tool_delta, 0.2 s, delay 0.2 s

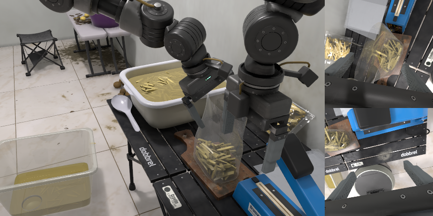R 156 343 431, 0 100 0, 40 0 -92, 110. L 145 401 648, 45 89 3, -80 42 -44, 110. Camera 612, 0 52 85, 100 -1 0

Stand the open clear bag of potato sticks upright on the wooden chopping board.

R500500500 L505515422500500500500
